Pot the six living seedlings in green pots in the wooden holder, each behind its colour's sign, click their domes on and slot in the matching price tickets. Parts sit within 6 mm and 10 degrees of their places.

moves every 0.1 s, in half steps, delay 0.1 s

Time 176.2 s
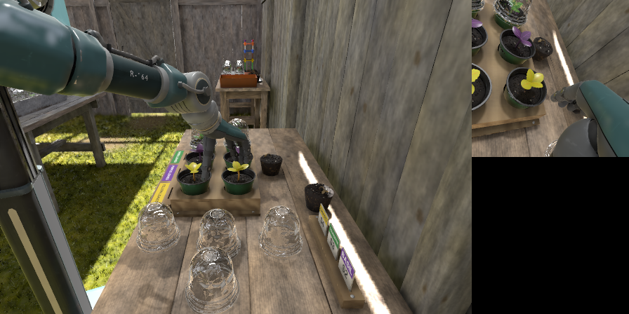C525 R492573386500600500563500578096t515487623i521606624m504606625r488607621l473601604e436494303

B479458500
B481463500
B484468501
B487474501
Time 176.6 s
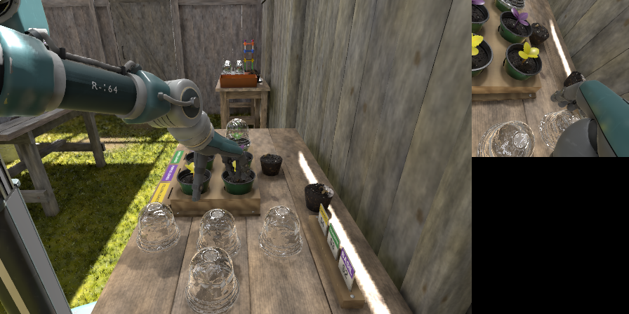C525 R489573367500600500563500577096t515487623i521606624m504606625r488607621l473601604e434494284

B490480501
B493486500
B496492500
hold
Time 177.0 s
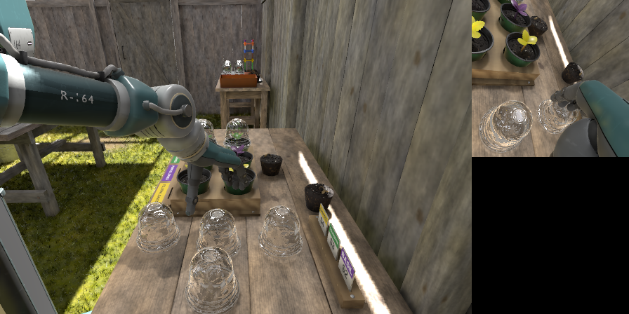C525 R488573358500600500563500578096t515487623i521606624m504606625r488607621l473601604e433494274

hold
hold
hold
hold
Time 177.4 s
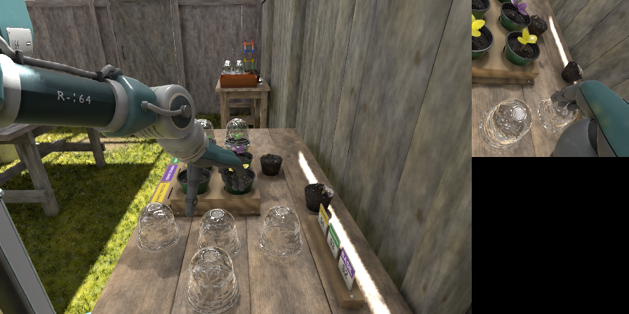C525 R488573358500600500563501578096t515487623i521606624m504606625r488607621l473601604e433494273

hold
hold
hold
hold
R495512478500504500500
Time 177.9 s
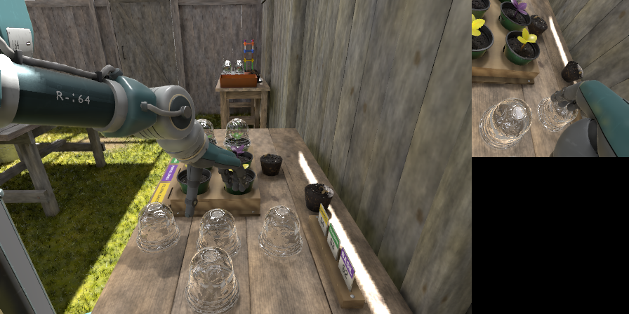C525 R488573357500600500563501578096t515487623i521606624m504606625r488607621l473601604e433494273

R494526456500510500500
R493546438500512500500
R493556440500512498500
R495556452500510498500
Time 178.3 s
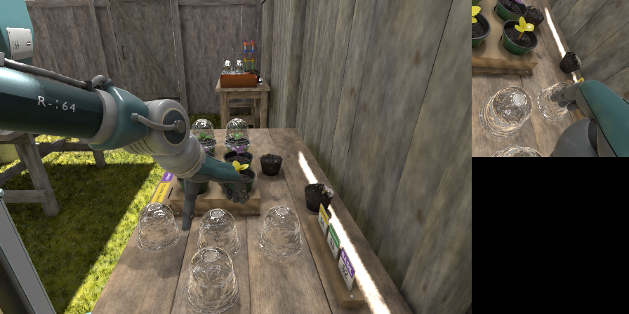C525 R488578350499600500567500574096t515487623i521606624m504606625r488607621l473601604e431490271

R494548470500508500500
R497528486
hold
hold
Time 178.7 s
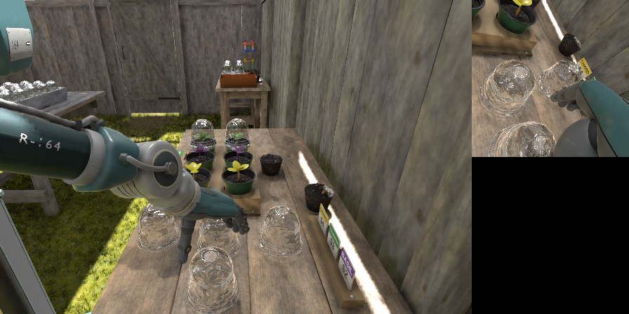C525 R487587342500600500571500571096t515487623i521606624m504606625r488607621l473601604e430491271

R496498502
hold
R496510496
R497530486
R497554482
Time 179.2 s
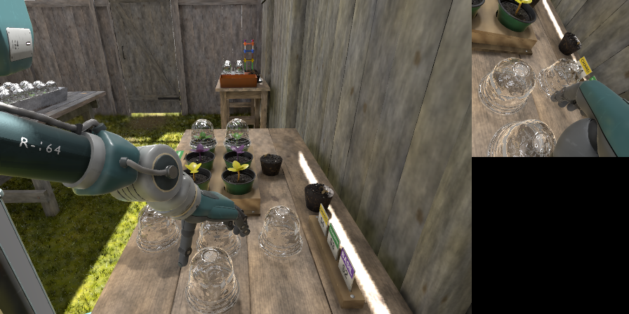C525 R487589341500600500571500571096t515487623i521606624m504606625r488607621l473601604e430491271

R497568488
R496570498t500506501i500495501m500494500r500495500l500495503
R498558502500500498500t500511501i500489501m500488500r500489500
R498540502t500510501i500490500m500487500r500487500
